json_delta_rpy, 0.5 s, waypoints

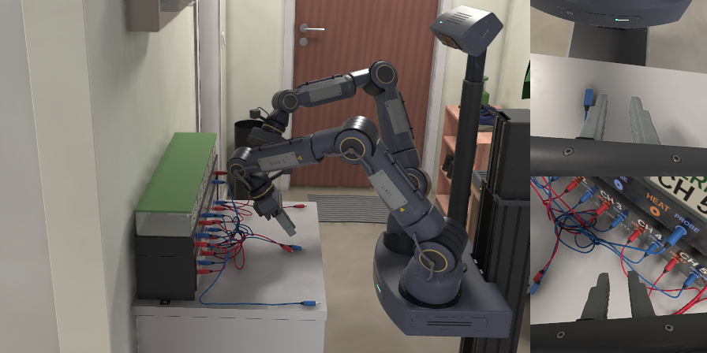R 534 -136 177, 40 40 -82, 71 -70 0, 20. L 426 64 89, -57 -1 -82, -2 100 0, 24. Base. Camera 471 1699 858, 1 -93 -36, -100 -2 1

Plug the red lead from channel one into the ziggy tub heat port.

{"right": {"position": {"x": -78.7, "y": 12.9, "z": -10.2}, "rotation": {"roll": 0.8, "pitch": -0.1, "yaw": 50.5}}, "left": {"position": {"x": 17.0, "y": -35.6, "z": -42.9}, "rotation": {"roll": -0.2, "pitch": -0.2, "yaw": -5.1}}, "base": {"forward": -0.1, "left": 0.0, "turn_left": 0.0}}
